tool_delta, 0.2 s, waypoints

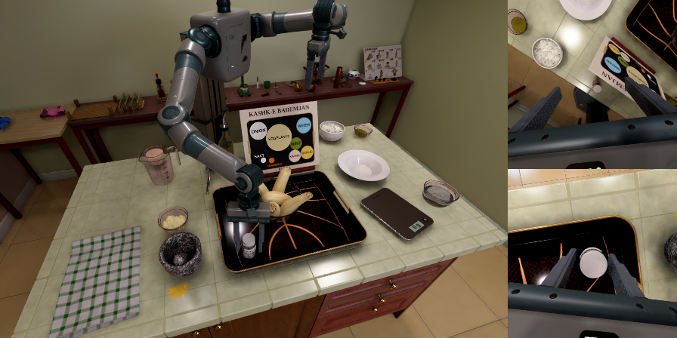R -24 730 458, -2 97 -25, -100 0 5, 64. L 257 404 1062, 0 100 0, -53 0 -85, 128. Base. Camera 777, -1 65 76, 100 1 0

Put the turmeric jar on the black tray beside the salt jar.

R503501449500501499500 L459491530500504514500 B500499500
